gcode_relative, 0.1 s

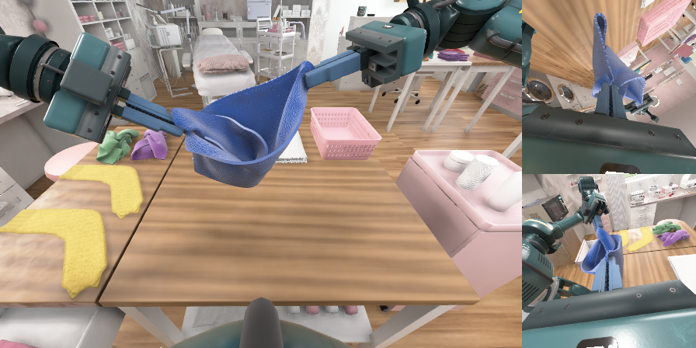R 439 -76 1192, -12 93 -34, 99 13 1, 3. L 386 124 1140, 20 -81 -56, 70 -28 66, 3. Base. Head 0 40. Camera 114 0 1279, 77 0 -64, 0 -100 0

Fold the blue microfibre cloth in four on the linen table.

T1 G91 G1 X0.0 Y0.0 Z0.0 A0.0 B0.0 C0.0 S0.0
T2 G91 G1 X0.0 Y0.0 Z0.0 A0.0 B0.0 C0.0 S0.0
